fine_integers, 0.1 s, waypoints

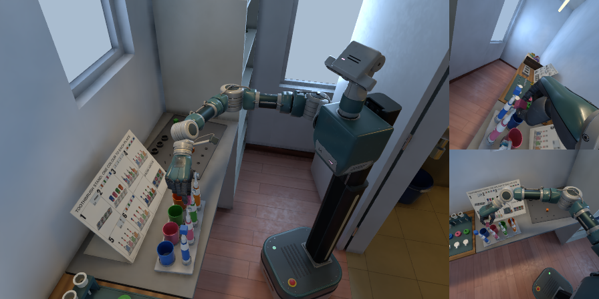R 653 46 258, 5 38 -92, 46 81 36, 5, tips 16 33 124, 15 60 125, 7 45 63, -10 43 56, -22 42 51. Base. Camera 749 643 1002, -26 -70 -66, -94 33 2
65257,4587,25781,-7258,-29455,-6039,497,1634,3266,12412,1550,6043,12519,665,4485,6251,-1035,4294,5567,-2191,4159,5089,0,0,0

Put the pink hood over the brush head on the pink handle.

65300,4602,25794,-7486,-29483,-5944,0,1837,5155,11787,1902,4164,11824,659,4460,6277,-1058,4324,5557,-2111,4063,5160,57,-65,4
